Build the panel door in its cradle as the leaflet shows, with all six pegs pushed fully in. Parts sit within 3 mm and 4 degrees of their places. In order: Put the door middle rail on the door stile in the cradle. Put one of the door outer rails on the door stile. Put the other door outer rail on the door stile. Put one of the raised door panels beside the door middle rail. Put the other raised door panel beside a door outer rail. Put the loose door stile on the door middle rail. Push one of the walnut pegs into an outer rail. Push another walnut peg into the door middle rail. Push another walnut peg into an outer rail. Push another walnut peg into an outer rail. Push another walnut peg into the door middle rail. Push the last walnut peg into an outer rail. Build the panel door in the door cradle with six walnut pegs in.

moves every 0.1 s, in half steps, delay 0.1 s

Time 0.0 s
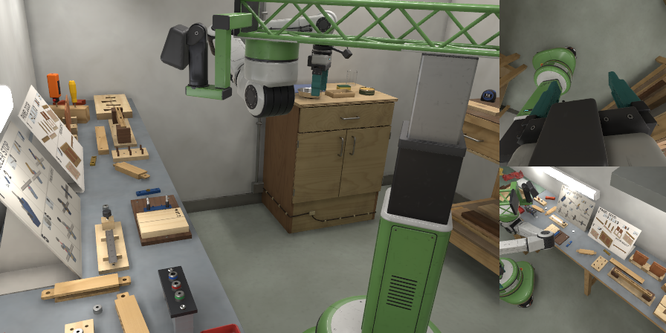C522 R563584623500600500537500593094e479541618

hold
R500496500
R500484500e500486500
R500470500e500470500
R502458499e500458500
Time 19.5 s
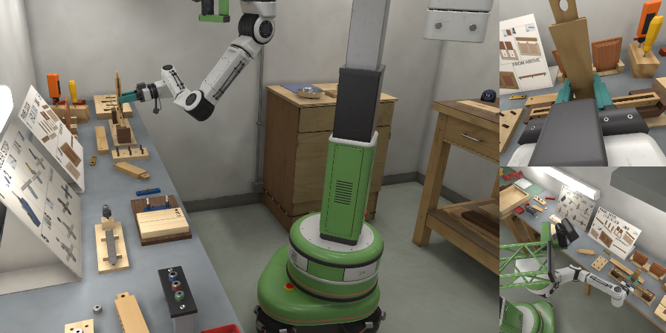C522 R361619712408518466465499594039e455608656

hold
hold
R499500498
R497506499
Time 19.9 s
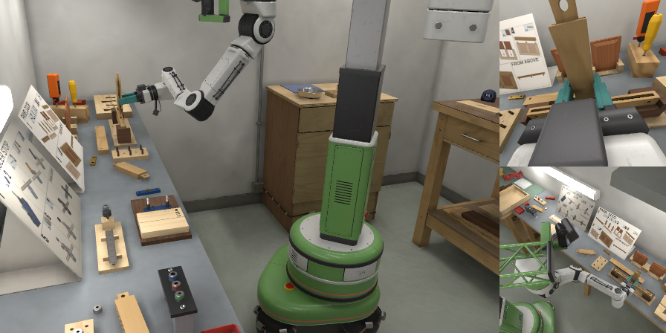C522 R361619712407517466466500594039e455608656

R497516499
R497526499500502500500
R499530498
R502530499
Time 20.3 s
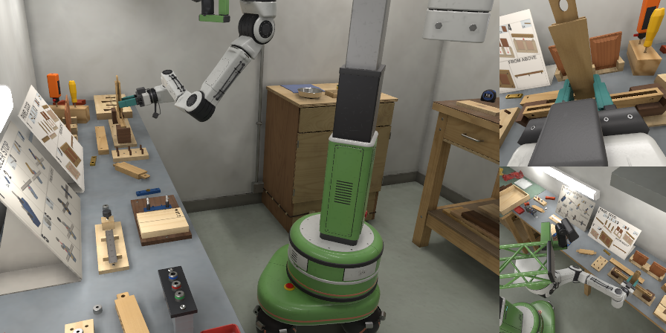C522 R360624712407517467466500594039e456609657

R500528500
R500522500
hold
hold
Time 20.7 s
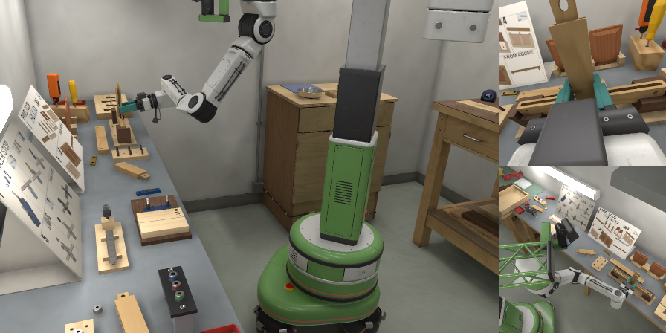C522 R360628712407517467466500594039e457610657

R500502500501500497515
Re495496498
R500502500500500500500
hold
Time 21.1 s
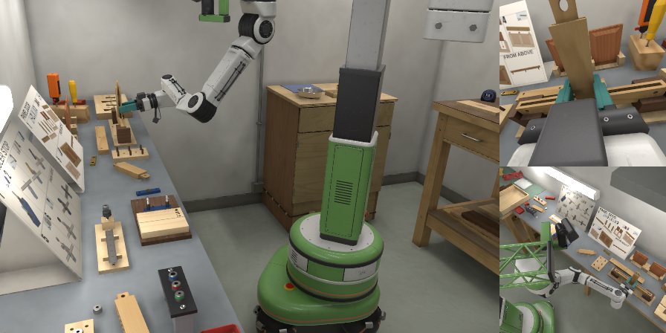C522 R360628712407517467466500594039e457609657

hold
hold
hold
hold
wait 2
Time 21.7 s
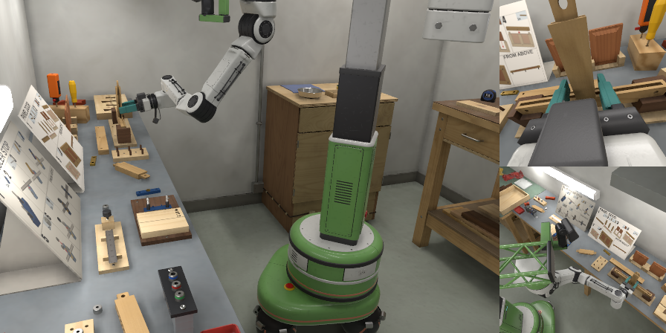C522 R360628712407517467466500594054e457609657

R501498502
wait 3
R520494507
R539486513499500498500
R555482509500502491500
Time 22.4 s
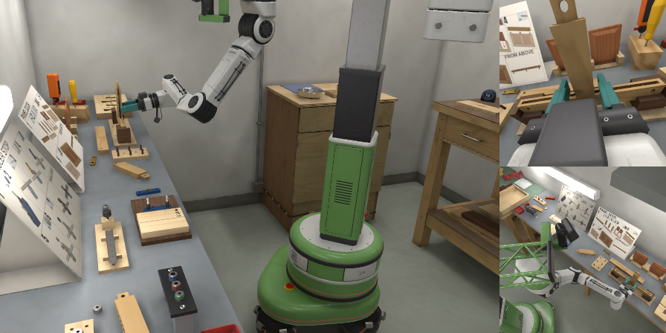C522 R365627714407518467467500594054e458610657

R559482495498504483500e517500473
R551488481496506472500e512492459
R538496466494506464500e509486454
R530502454495508462500e511482449
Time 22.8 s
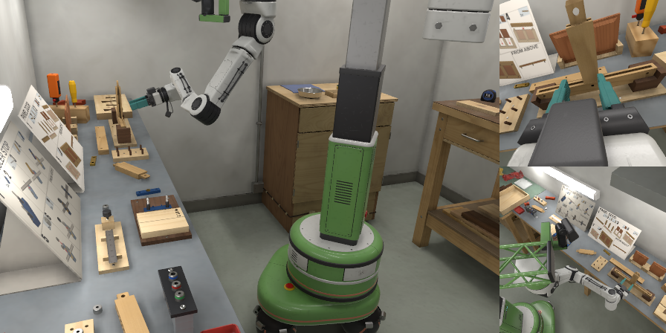C522 R375625710411534470471508595054e462609649

R528504446495510462500
R524504439495512462500
R524506435495512462500
R523508429496512463500
